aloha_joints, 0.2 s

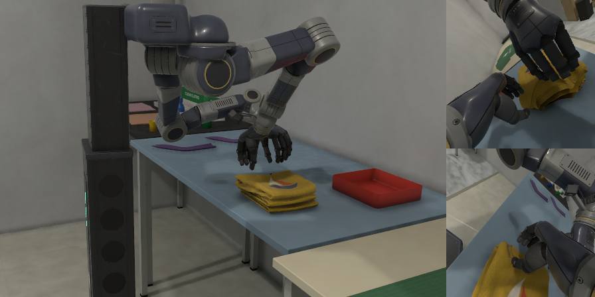R joints -11 100 -131 84 -47 16 146, 342 173 108, 0 0 -100, -13 99 0, 36, tips 15 21 124, 21 72 125, 4 72 125, -13 73 122, -28 75 109. L joints 65 38 -61 83 83 -88 -77, 459 224 101, 10 -23 -97, -20 95 -24, 36, tips 15 -21 125, 21 -73 125, 4 -72 125, -12 -73 121, -28 -75 109. Torso joints 626. Base. Camera -248 -1291 564, 32 92 -25, 95 -32 2
[1.141, 0.655, -1.070, 1.447, 1.444, -1.535, -1.352, 0.37, 0.015, -0.021, 0.125, 0.021, -0.073, 0.125, 0.004, -0.072, 0.125, -0.012, -0.073, 0.121, -0.028, -0.075, 0.109, -0.197, 1.744, -2.294, 1.474, -0.818, 0.281, 2.540, 0.38, 0.015, 0.021, 0.124, 0.021, 0.072, 0.125, 0.004, 0.072, 0.125, -0.013, 0.073, 0.122, -0.028, 0.075, 0.109, 0.626, 0.000, 0.000, 0.000]

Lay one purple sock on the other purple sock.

[1.142, 0.659, -1.067, 1.444, 1.447, -1.538, -1.354, 0.39, 0.015, -0.020, 0.125, 0.021, -0.073, 0.125, 0.004, -0.073, 0.125, -0.012, -0.073, 0.121, -0.028, -0.075, 0.109, -0.159, 1.720, -2.269, 1.485, -0.812, 0.268, 2.520, 0.38, 0.015, 0.020, 0.124, 0.021, 0.073, 0.125, 0.004, 0.072, 0.125, -0.012, 0.073, 0.122, -0.028, 0.076, 0.109, 0.626, 0.000, 0.000, 0.000]
